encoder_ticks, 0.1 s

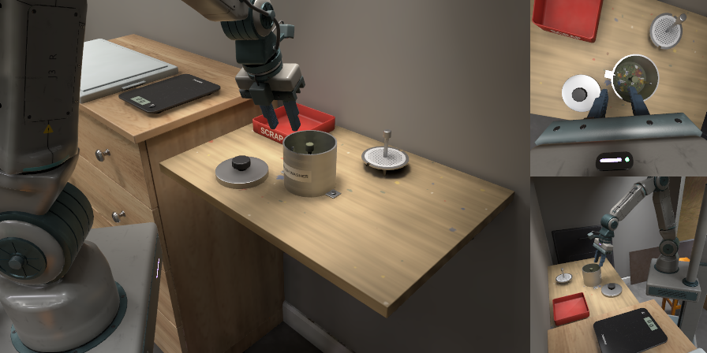R joints 8 12 51 118 -19 37 1, 430 289 139, 27 19 -94, 80 -59 11, 37. Torso joints 483. Base. Camera 316 -531 525, 8 85 -52, 99 -12 -5
2134,2184,2631,3390,1828,2464,2055,37,483,0,0,2048

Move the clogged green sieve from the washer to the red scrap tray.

2131,2176,2574,3413,1843,2381,2198,37,483,0,0,2048
